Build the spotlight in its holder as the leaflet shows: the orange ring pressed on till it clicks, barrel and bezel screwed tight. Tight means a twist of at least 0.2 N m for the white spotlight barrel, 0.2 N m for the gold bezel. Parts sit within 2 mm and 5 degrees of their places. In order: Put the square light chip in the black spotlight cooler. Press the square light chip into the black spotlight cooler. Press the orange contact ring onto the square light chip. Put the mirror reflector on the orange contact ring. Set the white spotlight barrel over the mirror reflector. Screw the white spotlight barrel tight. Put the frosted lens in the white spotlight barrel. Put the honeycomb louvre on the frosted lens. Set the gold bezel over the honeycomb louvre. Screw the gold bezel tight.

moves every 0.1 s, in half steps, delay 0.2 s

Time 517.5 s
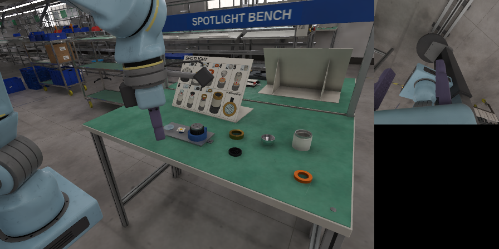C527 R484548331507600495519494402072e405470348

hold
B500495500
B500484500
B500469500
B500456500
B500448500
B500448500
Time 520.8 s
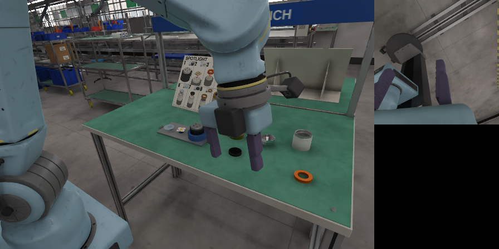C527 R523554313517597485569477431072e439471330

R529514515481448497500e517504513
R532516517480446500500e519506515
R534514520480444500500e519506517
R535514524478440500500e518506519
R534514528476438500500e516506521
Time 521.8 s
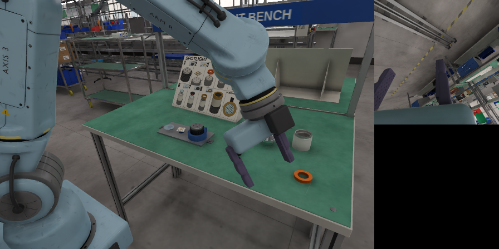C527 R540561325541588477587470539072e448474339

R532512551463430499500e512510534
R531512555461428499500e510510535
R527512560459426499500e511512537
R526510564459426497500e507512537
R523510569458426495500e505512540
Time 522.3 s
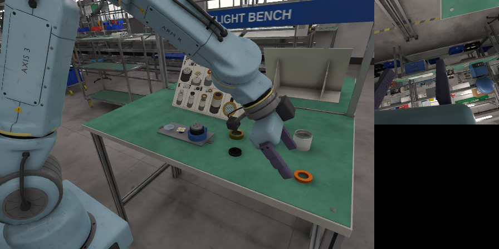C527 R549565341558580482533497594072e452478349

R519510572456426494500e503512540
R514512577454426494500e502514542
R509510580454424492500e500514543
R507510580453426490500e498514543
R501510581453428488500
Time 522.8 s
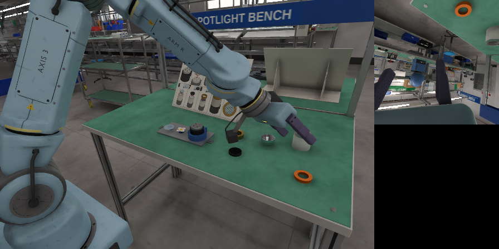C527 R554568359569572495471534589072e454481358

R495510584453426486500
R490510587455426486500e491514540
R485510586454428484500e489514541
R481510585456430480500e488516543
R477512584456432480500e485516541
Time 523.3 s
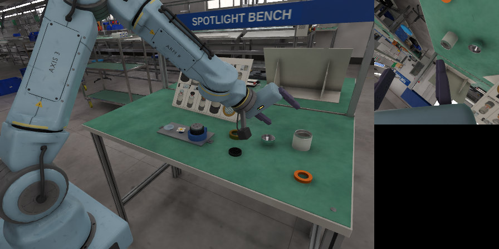C527 R553571383574565516433569528072e452485370

R471512585455432478500e483516540
R466512581459432477500
R462512578461434477500
R461512574463436474500
R457512573465436474500
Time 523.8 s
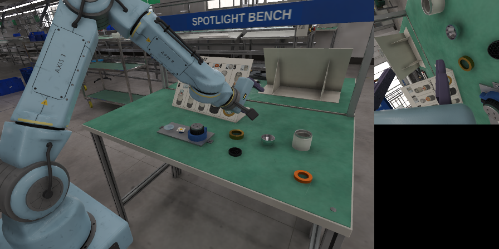C527 R544574405570561538455578457072e447489381

R455512567467440474500e479512528
R453512564469442473500
R450512560471444473500
R449512554473446474500
R448510550475448474500
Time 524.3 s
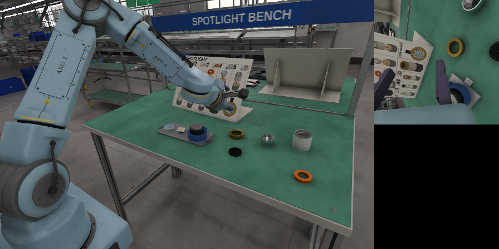C527 R532577424558559556511562422072e441493391

R451510546477450476500
R451510544479452475500
R454510539483454477500
R454510535484458479500
R457510530486462480500e475512519
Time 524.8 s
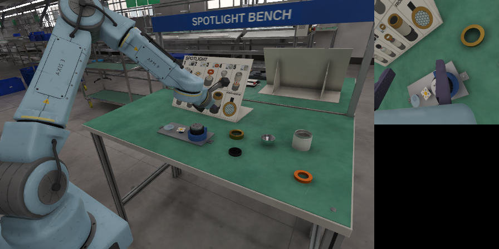C527 R518580437543560567560536429072e434496397

R458508528488464480500
R462508523489466482500
R465506521491470483500
R469506518494474487500
R472506515494476489500
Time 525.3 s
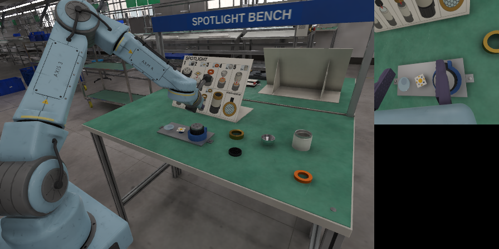C527 R505582445529562573588512454072e427500402

R476504511494480489500e486508511
R479504510496484491500e486508511
R483504509497488492500e491506506
R491502504497490494500e494504503
R492500503
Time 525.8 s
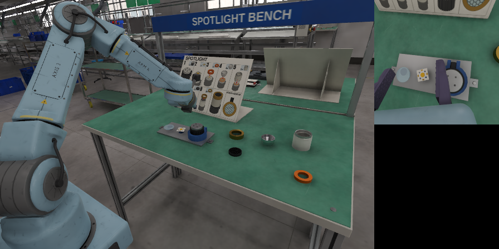C527 R499584448522563574595502470072e424501404

R496500503500498500500
hold
hold
hold
R494512501500500500465
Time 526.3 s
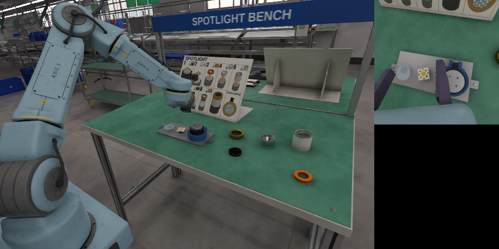C527 R498584449521563575596500473072e423501404

R489524504
R485532505
R485536505
R483536505
R483536505
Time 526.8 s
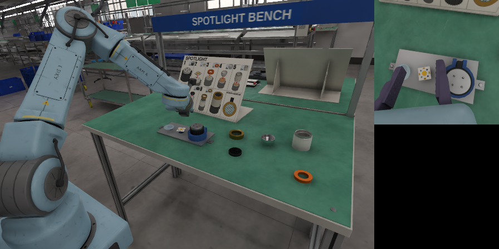C527 R496589449521563575596500473045e423504406

R485536505
R485536505
R485538505
R487538505
R489536504
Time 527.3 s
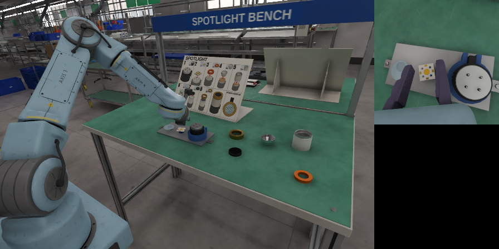C527 R491599451521563575596500473037e422509411

R491536504
R494532501498498498500
R498526500
R498514500500500500500
R496506501
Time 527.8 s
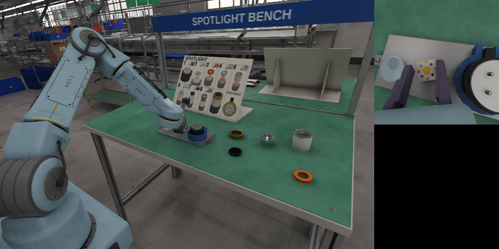C527 R489609452521564574596499474037e422516415

R496500501
hold
hold
R500500500500500500492
hold
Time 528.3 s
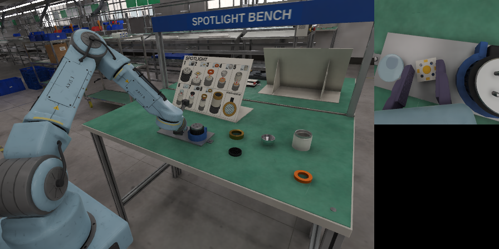C527 R488610452521564574596500473037e422517416

hold
R500500500500500500492
hold
hold
R500484500500502500504
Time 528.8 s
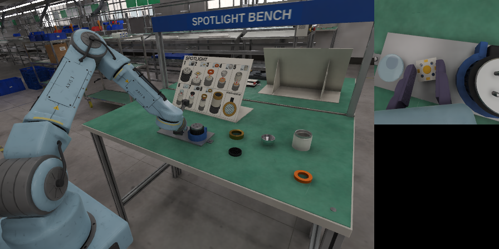C527 R488610452521564574596500473033e422518416

R504466497500504500500e484480489
R512446488500512500500e478464478
R523436480500522500500
R539440466500528500500
R553454458500530500500
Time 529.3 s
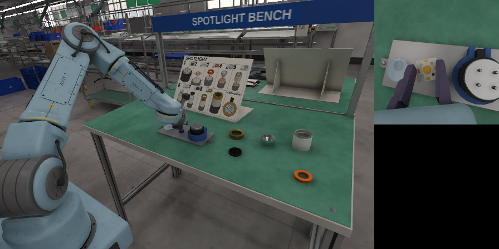C527 R491599449527564572594500465033e418510411

R561478454500530500500
R555500457500526500500
R537516471500518500500
R517520485500510498500
R505514495
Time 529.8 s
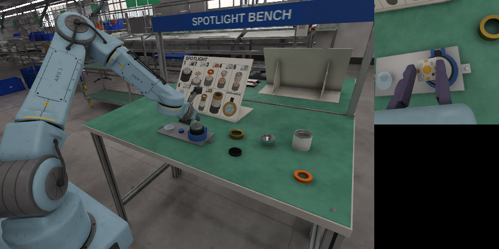C527 R504594439543564564583500444033e420507409

R502508500
hold
hold
hold
hold
hold
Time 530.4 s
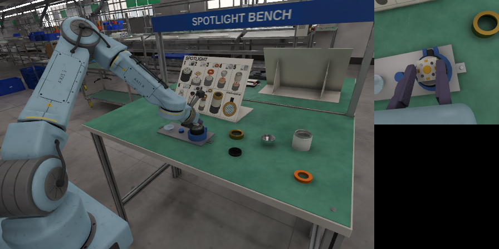C527 R505597438545564563582499442033e422510411

R500502500500500502500
R500504500
R500506500
R500508500
R500510500
R500510500
hold
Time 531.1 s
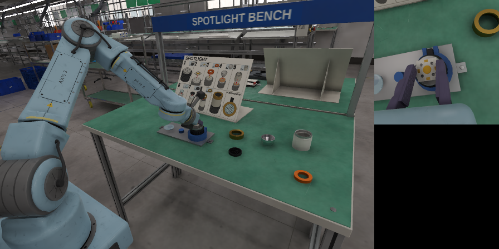C527 R505598438545564563582500442033e423511412

hold
R500500500500498500510
R500500500500498500506
hold
hold
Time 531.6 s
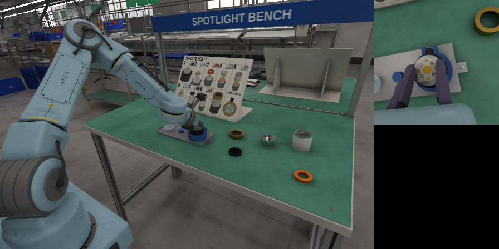C527 R505599438544564563582500443041e423511412

hold
R502500498
R504498497
hold
hold
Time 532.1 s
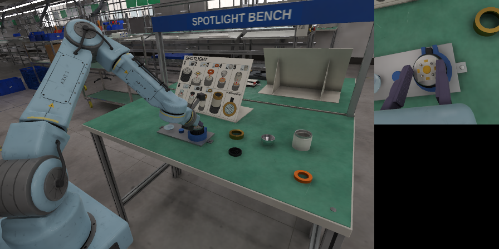C527 R505599438544564563582500443039e423511412

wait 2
R505486495500502500500
R516472485500504500517
R536472463500508500500
R559482444500510500500
R573490432500514500500e555500490
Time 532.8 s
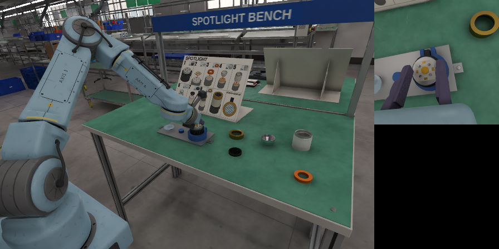C527 R507596436545564563581500442040e424509410

R576494427500516500500e560508493
R574500427500516500500
R576504427500518500500
R576504427502520498500
R576504425502520498500
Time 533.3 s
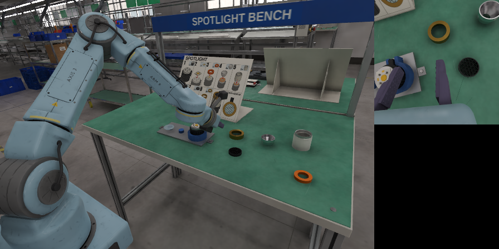C527 R526593419553564556573500432056e439508407

R576506425500520500500
R576508425500522500500
R574510427500522498500e559530487
R574512425500520498500e560534485
R574512427502520498500
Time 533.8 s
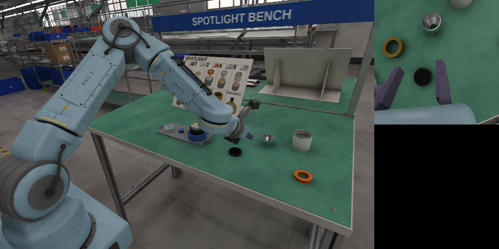C527 R547595398563563546558500419056e456513402

R576514425502520498500
R574516429500518500500
R572518430500516500500
R567520433500514498500
R560520440500512498500
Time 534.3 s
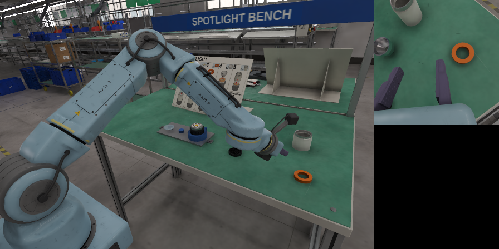C527 R568599378571562533542500409056e473521396

R543520459500508500500
R524518477500504500500
R510512490500502498500
hold
R502500498
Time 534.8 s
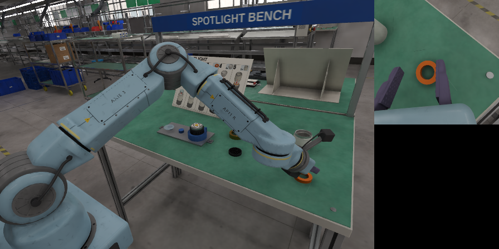C527 R582605365574562526534500406056e486530389

hold
hold
hold
hold
hold
R496510503
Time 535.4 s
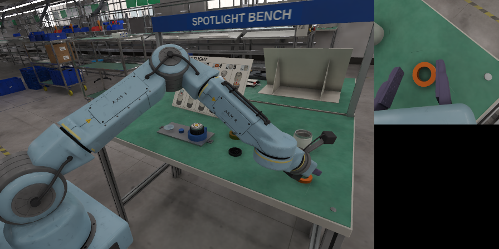C527 R582605364575561526533500406056e486530389

R493522505
R493532507500500502500
R497534505
R498530500
R498522500500500500495
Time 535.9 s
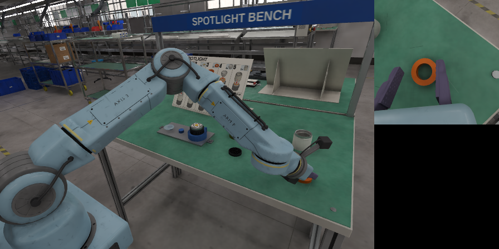C527 R581610366574562526533500406056e487533390

R498510502
R499504504
hold
hold
R500500500500500500488
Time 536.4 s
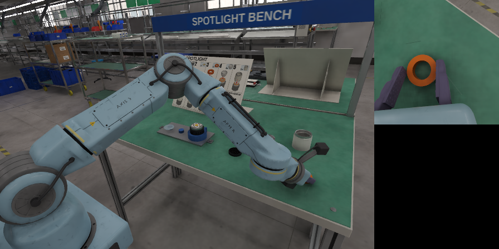C527 R581614366574562526533500406051e488536391

hold
hold
hold
hold
R500500500500500500490
hold
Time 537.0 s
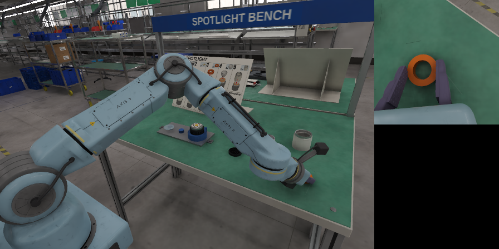C527 R581614366574562526533500406047e487536391

hold
R496482503e493492505
R490464510500498500500
R471454528500494500500
R452456548500490500500
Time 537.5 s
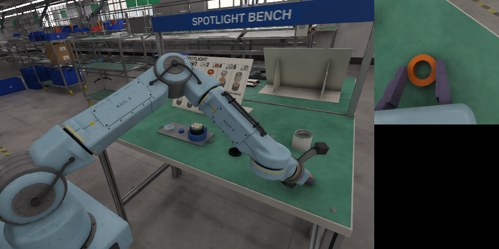C527 R581613366574562526533500406047e487535391

R436460561500488500500
R431468566500486500500
R430472570500484500500
R426476573500484500500
R426480571500482500500
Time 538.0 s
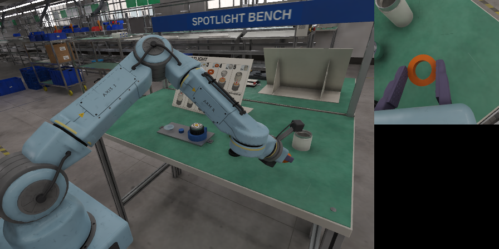C527 R567602379571562533542500409047e474523397

R428484570500482500500e437474522
R428486572500482502500e435476522
R426486575500480502500
R426488573500480500500
R426490571500482500500
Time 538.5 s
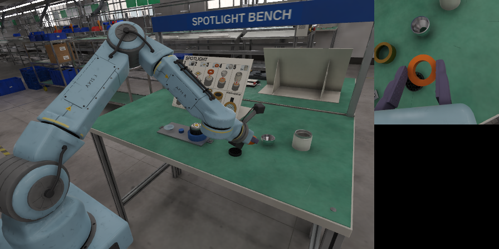C527 R544596401564562546558500419047e452513405

R426492573500482500500
R424494573500482500500
R426498573500484500500
R426500573500486500500e433496512
R429502568500486500500e437500514
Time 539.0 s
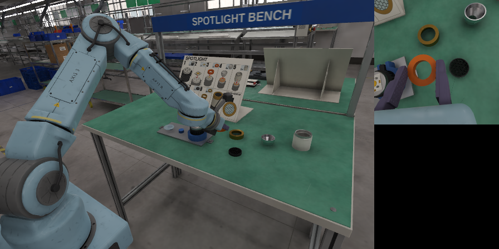C527 R524593421555562556571500430047e434508408

R438506560500488500500e445504512
R457512541500492500500
R474514523
R488510512500498502500
hold
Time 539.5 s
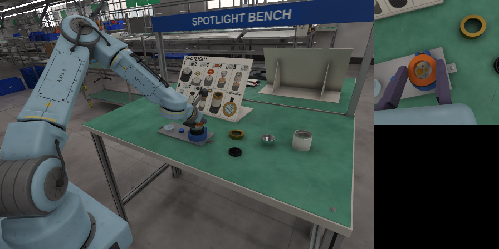C527 R508595435549562561578500437047e422509410

hold
R500500500
hold
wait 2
R500502500500500498500
R500506500
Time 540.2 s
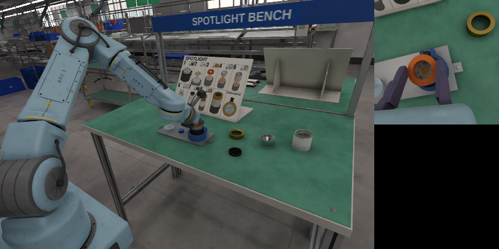C527 R506596437548562562578500438047e421510411

R498510500
R500512500
R500512500
R500510500
R500516500
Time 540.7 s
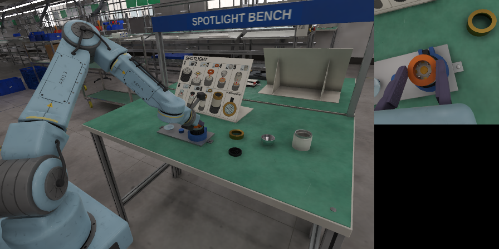C527 R506598437549561562579500438047e422511412

R500520500
R500524500
R500524500
hold
hold
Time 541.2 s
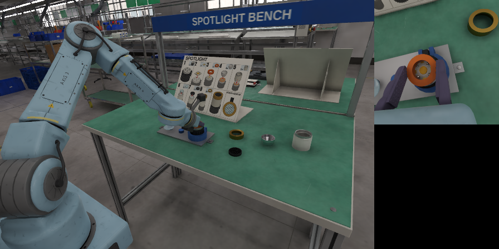C527 R506599437549560563579501439047e423513413

hold
R500512500
R500506500
R500502500
R500500500
hold
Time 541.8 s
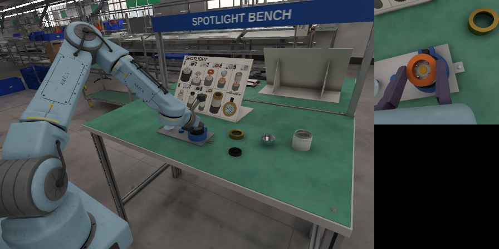C527 R506599437549561563579501438046e422513413

hold
R500500498500500500510
R500500498500500500508
hold
hold
